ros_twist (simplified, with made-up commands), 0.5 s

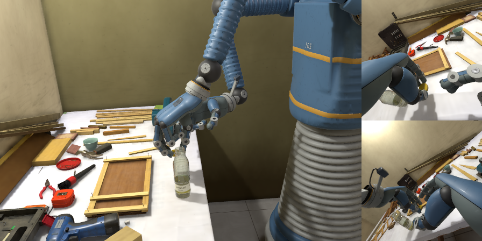R 672 172 156, 33 91 -23, 94 -34 1, 80, tips 27 22 198, 42 128 200, 11 128 199, -18 65 107. L 773 263 107, -1 -3 -100, -98 -19 2, 27, tips 26 -46 198, 42 -99 200, 10 -99 199, -19 -69 90. Camera 847 1406 632, -9 -94 -34, -99 11 -7

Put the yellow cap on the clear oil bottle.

right_twist: {linear: {x: 0.004, y: 0.007, z: 0.000}, angular: {x: 0.00, y: 0.00, z: 0.00}}
right_gripper: {position: 0.081}
right_thumb: {thumb_x: 0.000, thumb_y: 0.000, thumb_z: 0.000}
right_index: {index_x: 0.000, index_y: 0.000, index_z: 0.000}
right_middle: {middle_x: 0.000, middle_y: 0.000, middle_z: 0.000}
right_ring: {ring_x: 0.000, ring_y: 0.000, ring_z: 0.000}
left_twist: {linear: {x: -0.001, y: 0.034, z: 0.104}, angular: {x: -0.06, y: 0.07, z: 0.69}}
left_gripper: {position: 0.013}
left_thumb: {thumb_x: 0.000, thumb_y: 0.000, thumb_z: 0.000}
left_index: {index_x: 0.000, index_y: 0.000, index_z: 0.000}
left_middle: {middle_x: 0.000, middle_y: 0.000, middle_z: 0.000}
left_ring: {ring_x: 0.000, ring_y: 0.000, ring_z: 0.000}
